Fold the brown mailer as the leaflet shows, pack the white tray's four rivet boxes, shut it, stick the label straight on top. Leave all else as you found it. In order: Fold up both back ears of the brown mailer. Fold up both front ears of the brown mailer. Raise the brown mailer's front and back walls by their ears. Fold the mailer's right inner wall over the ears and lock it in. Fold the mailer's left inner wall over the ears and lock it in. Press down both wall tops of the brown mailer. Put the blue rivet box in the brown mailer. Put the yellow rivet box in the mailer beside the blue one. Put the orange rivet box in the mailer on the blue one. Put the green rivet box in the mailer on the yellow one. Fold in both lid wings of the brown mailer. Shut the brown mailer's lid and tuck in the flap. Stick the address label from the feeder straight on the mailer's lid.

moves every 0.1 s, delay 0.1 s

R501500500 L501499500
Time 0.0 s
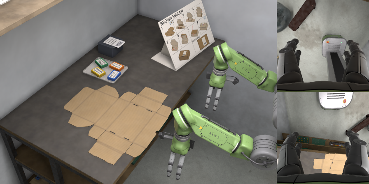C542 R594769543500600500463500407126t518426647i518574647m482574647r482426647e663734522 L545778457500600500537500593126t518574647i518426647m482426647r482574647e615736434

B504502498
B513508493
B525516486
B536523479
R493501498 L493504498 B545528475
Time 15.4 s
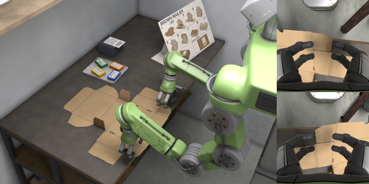C542 R539793557491598485450482415045t518469631i518531630m482531630r482469630e609739524 L499793487509599515450517415046t518531631i518470631m482470631r482531631e557755440

R500512498 L500511498
R499522497 L499521497
R499521497 L499521498
R500514498 L500514500
R500506499 L501507501
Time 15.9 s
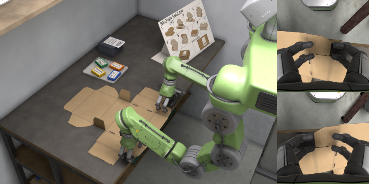C542 R539801556492598485450482415045t518469631i518531630m482531630r482469630e609742524 L498801487509599515450517415046t518531631i518470631m482470631r482531631e557758439

R500502498 L502502501
R500502496t500499500 L503501502
R499502496 L503501504
R499502496r500499501 Lt500499500
Rt500500501 L502501502
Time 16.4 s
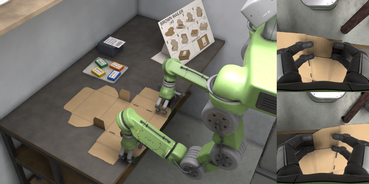C542 R538802555491599485450483415046t518469630i518531630m482531630r482469630e609742524 L499802488508599514450517415046t518532631i518470631m482470631r482531630e558758440

R500501497
L502500501
R501499498 L502497501t500498500
R501495499t500502500 L501494501501500499500r500499500
R500487498497499502500r500502500 L501487501503500498500t500497500
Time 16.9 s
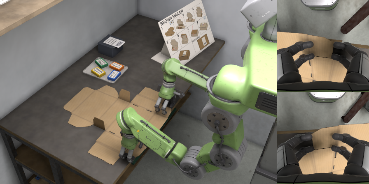C542 R538801555492599485450483415047t518467631i518531630m482531630r482467631e609742524 L499801488509599514450517415047t518533631i518470631m482470631r482532631e557758440

R499480496495499504500t500503500 L503480502506500497500
R497475491493500504500t500504499 L506475507507500496500t500496499
R494472486491500504500r500503500 L509472513508500495500
R489473480489500506500t500503500i500499500m500499500r500503500e497498502 L513473520510500494500t500494498r500498500
R486478474488500507500t500504499i500496499m500496499r500506499e498504501 L515477525512500493500e499496501
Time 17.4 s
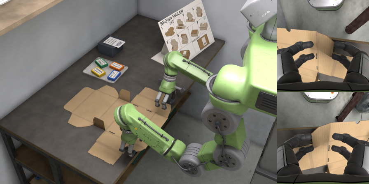C542 R536791552486596477452473417048t518467631i518531630m482531630r482467631e609737524 L501791491514596523451527417048t518534631i518470631m482470631r482532631e556753440

R484487470487500507500t500505499i500494498m500494498r500507499e499505500 L517486528513500492500t500494499e500500501
R484496469486500506500t500504499i500494498m500494498r500506498 L518494530513500492500t500497500e501503500
R485506471487500506500i500497499m500497499r500503500 L517505528512500492500t500499501e505506499
R487514475488500506500t500499501i500501501m500501501r500499501e501506499 L515514524511500493500t500501501e505510498
R491520482491500505500t500496501i500506502m500506502r500492503 L511520518509500495500t500502501r500503501
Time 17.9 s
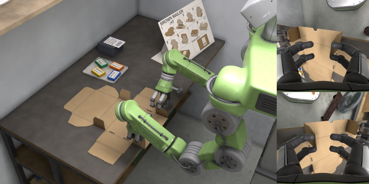C542 R528784537475587457456450425036t518473629i518525629m482525629r482476628e609740524 L509784505525587543456549425041t518527629i518470631m482470631r482528630e556753440

R494522487494500504500r500491503 L508522511506500497500t500503501
R498520492r500492503 L505521506
R500517496r500494502 L503517502t500502501
R500510499i500501500m500501500 L502509501501500500500
R501501500r500499500 L501501499
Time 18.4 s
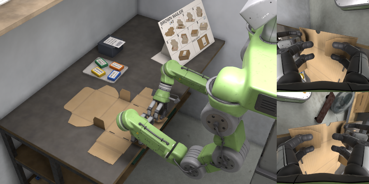C542 R524795531470581449459441430045t518469630i518530631m482530631r482467631e609744524 L513795511530581550459558430044t518530630i518470631m482470631r482530631e558758440

R503487504501500500500t500499501r500503499 L498487495500500500500t500502500
R506472510502500499500 L495473490498500502500
R506462518506500496500r500503499 L492464485494499505500
R503461524510500493500 L491464482491499508500
R485474529512499490500 L492475485490498512500t500499500
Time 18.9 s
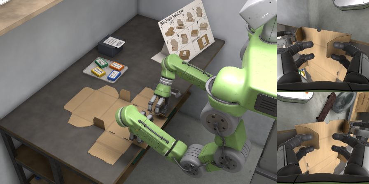C542 R526783537474585455457448426045t518469631i518531631m482531631r482468631e607737525 L510784506525585546457552426046t518532631i518470631m482470631r482531631e557753440

R466490533512498489500 L493487490491498515500
R456499534512498488500 L494495493491498517500
R454501534512499488500 L495498493492497517500
R456500533512499489500 L496499493493497517500
R458499531512499490500 L497499493493497516500
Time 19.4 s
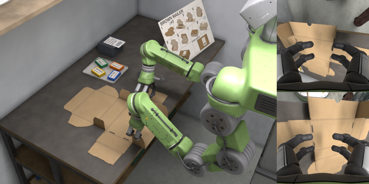C542 R508780555495596473450474417045t518469631i518531631m482531631r482469630e576726539 L505779501496595532449525418045t518531631i518470631m482470631r482531631e562755438

R461500529511500492500 L498500494493497515500
R464500526510500493500 L498501496494498514500
R470500523509499493500 L498501497495498512500
R475500518507499495500 L498500497496498509500
R484500511505500498500 L499499498497499506500
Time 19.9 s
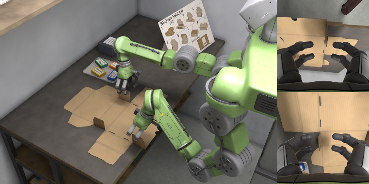C542 R489780570512599489449497414045t518469631i518531631m482531631r482469630e551711547 L503779499471593521449503414045t518531631i518470631m482470631r482531631e567758436

R494499504503500500500
L502499499
hold
hold
hold
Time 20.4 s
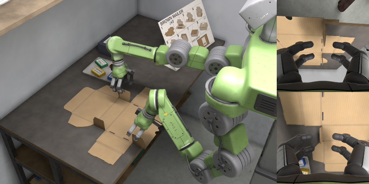C542 R486780572513599492450500414045t518469631i518531631m482531631r482469630e549709547 L503779498467593519450499414045t518531631i518470631m482470631r482531631e567759435

R501500500 L500500500
R502500500 L500500501
hold
hold
R502506500t500503500i500499500m500499500r500501500 L501507500501501500500t500498500i500501500m500501500r500499500
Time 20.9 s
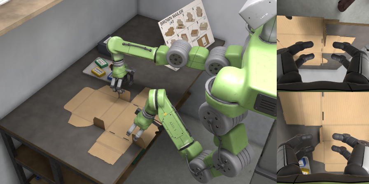C542 R486781573513599492449500414045t518469631i518531631m482531631r482469630e549710547 L502779498468593518450500414045t518531631i518470631m482470631r482531631e567759436

R503514501500501500500t500507500i500495500m500495500r500505500 L500515500t500494500i500505500m500505500r500495500
R503518501 L500518499
R502517500i500495500m500495500r500505500 L501517500i500505500m500505500r500495500
R502514499t500502500i500495500m500495500r500505500 L501515500t500497500i500505500m500505500r500495500
R502510499i500495500m500495500r500505500 L501511499i500505500m500505500r500495500
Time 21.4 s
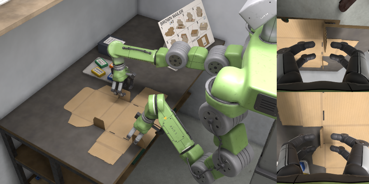C542 R487788573513599492449500414034t518476631i518526630m482526630r482473630e549712548 L502786498468593519449500414035t518525631i518474631m482474631r482526631e569761434

R502506499t500502500i500495500m500495500r500505500 L501506499t500498500i500505500m500505500r500495500
Rt500502500i500495500m500495500r500505500 Lt500498500i500505500m500505500r500495500
Rt500503500i500495500m500495500r500505500 Lt500497500i500505500m500505500r500495500
Rt500503500i500495500m500495500r500505500 Lt500497500i500505500m500505500r500495500
Rt500504500i500495500m500495500r500505500 Lt500496500i500505500m500505500r500495500
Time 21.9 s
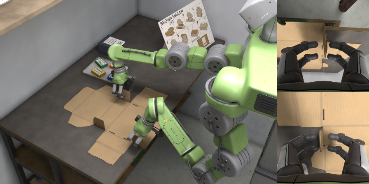C542 R487791573513599492449500414023t518479631i518518630m482518630r482481630e548713548 L502790499468593520449500414023t518521631i518482631m482482631r482518631e569761433

Rt500504500i500495500m500495500r500505500 Lt500496500i500505500m500505500r500495500
Rt500504500i500495500m500495500r500505500 Lt500496500i500505500m500505500r500495500
Rt500504500i500495500m500495500r500505500 Lt500496500i500505500m500505500r500495500
Rt500504500i500495500m500495500r500505500 Lt500496500i500505500m500505500r500495500
Rt500504500i500495500m500495500r500505500 Lt500496500i500505500m500505500r500495500
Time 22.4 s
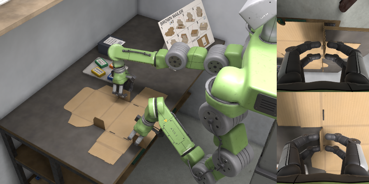C542 R487791573513599492449500414010t518485631i518511631m482511631r482488630e548713548 L502790498468593520449500414010t518515631i518489631m482489631r482512631e569761433

Rt500505500i500495500m500495500r500505500 Lt500495500i500505500m500505500r500495500
Rt500505500i500495500m500495500r500505500 Lt500495500i500505500m500505500r500495500
Rt500505500i500500499m500500499r500500499 Lt500495500i500500499m500500499r500500499
Rt500505499i500501499m500501499r500500499 Lt500495500i500499500r500500499
Rt500502498i500494497m500494497r500506497 Lt500498498i500506497m500506497r500493496
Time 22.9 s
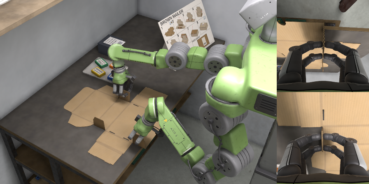C542 R487791573513599492449500414000t518491631i518507631m482507631r482491632e548713548 L502789498468593520449500414000t518509631i518493631m482493631r482509632e569761433

R502499499t500506495i500485492m500485492r500514492 Lt500494494i500515491m500515491r500485491
Rt500511491i500478485m500478485r500521486 Lt500489491i500522485m500522485r500479486
Rt500513490i500478484m500478484r500522484 Lt500487491i500522484m500522484r500478484
Rm500479484
hold
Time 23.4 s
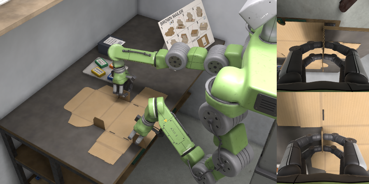C542 R487791573513599492449500414000t518492630i518506630m482506630r482492630e549713548 L502790499468593520449500414000t518508630i518494630m482494630r482508631e569761433

R502499499501500501500t500512491 L500499500499500498500t500488491
R503498498502500503500 L498499501496500495500
R505497498504500506500 L496498503494500490500
R507496497506499509500 L494498504492500486500e471490528
R508496496506499511500e530536485 L492498505491500485500e467487531
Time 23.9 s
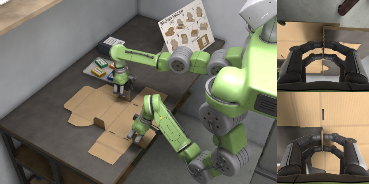C542 R488791573508600495448500414000t518492630i518506630m482506630r482492630e553719546 L501789499475596515449500414000t518508630i518494631m482494630r482508630e565760437

R508496496506500511500 L491498505490500484500
R508498496507500511500 L490499506490500483500
R507498495507499511500 L490501506490500483500
R507499495507499512500r500523482 L491502505490500483500
R507500495507499512500 L491503505490499483500
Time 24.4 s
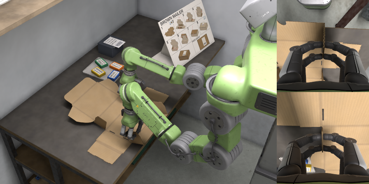C542 R491789571488599507448500415000t518492630i518506630m482505631r482491631e569736538 L497789502504600498448500415000t518508630i518494631m482494630r482508630e548748453

R507500495507499511500 L492505505490499483500
R506501495507499510500 L492506505490499484500
R506501495506499510500 L493507504491499485500
R506502495506498510500 L494508504492499486500
R505503496506498508500e514511494 L496508503493500488500e470473523
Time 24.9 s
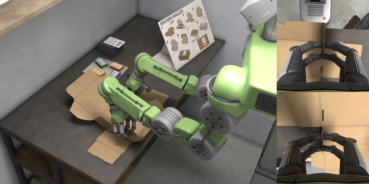C542 R494788569467592520448500415000t518492630i518506630m482506631r482491631e586748530 L493790504536591478448500414000t518508630i518494630m482494630r482508630e527728469

R504504496505499507500e518511492 L497508502494500490500
R504504497503499505500t500512492i500479486e515508494 L498507501496499493500
Re507505498 L500505499498499497500
hold
R500504499501499500500 L502504499
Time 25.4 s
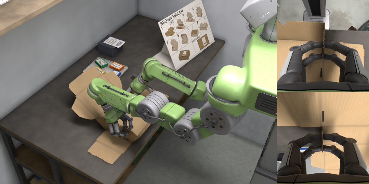C542 R495788569459588525448499415000t518492630i518506630m482506631r482491631e592751527 L491791505548583471448501414000t518508630i518494630m482494630r482508631e518720475

hold
Lm500521485r500477483
Rr500524481
Rm500510505r500491503
Rr500489505
Rm500511506
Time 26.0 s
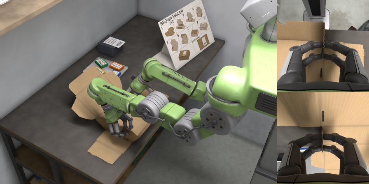C542 R495788569458587525448500415000t518492630i518506630m482510633r482487633e592751527 L491791505548583472448501414000t518508630i518494630m482494630r482508631e518720475

Rm500512505r500488505
Rm500512504r500490504
Rm500510504
Rr500496503
hold
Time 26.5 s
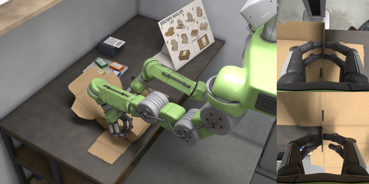C542 R495788569458587525448500414000t518492630i518506630m482526640r482473640e592751527 L491791505548583472448501414000t518508630i518494630m482494630r482508631e518720475

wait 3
Lt500488492m500504500r500493498
Lm500489506r500511506
hold
Lm500489505r500511505
Lm500488504r500512504
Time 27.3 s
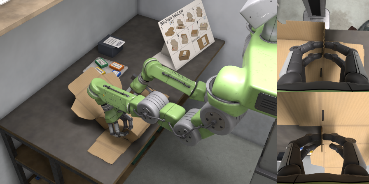C542 R495788569458587525448500414000t518491630i518505630m482526641r482473640e592751527 L491791505548583472448501414000t518508630i518494630m482487635r482514635e518720475

Lm500489504r500510504
hold
hold
hold
hold
